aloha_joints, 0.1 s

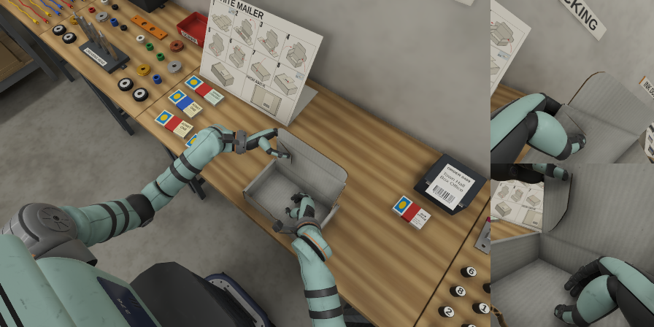R joints 34 24 -42 98 42 -57 74, 494 14 868, 0 57 -82, 99 14 9, 23, tips 13 21 104, 18 57 105, 4 57 105. L joints 25 15 -3 97 86 -56 52, 549 81 1020, 6 -99 -14, -100 -6 0, 7, tips 13 -31 103, 18 -49 104, 3 -52 104. Torso joints 282. Base. Camera 238 -137 1678, 29 38 -88, 69 -72 -8
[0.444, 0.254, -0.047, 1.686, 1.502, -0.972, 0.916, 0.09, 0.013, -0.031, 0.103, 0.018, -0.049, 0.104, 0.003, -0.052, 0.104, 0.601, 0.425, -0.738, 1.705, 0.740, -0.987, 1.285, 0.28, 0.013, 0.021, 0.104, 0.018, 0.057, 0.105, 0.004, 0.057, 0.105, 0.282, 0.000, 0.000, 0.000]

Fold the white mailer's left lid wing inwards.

[0.453, 0.253, -0.043, 1.667, 1.520, -0.969, 0.884, 0.00, 0.013, -0.035, 0.101, 0.017, -0.045, 0.103, 0.003, -0.051, 0.104, 0.603, 0.419, -0.746, 1.672, 0.749, -0.972, 1.273, 0.39, 0.013, 0.021, 0.104, 0.018, 0.057, 0.105, 0.000, 0.072, 0.109, 0.282, 0.000, 0.000, 0.000]
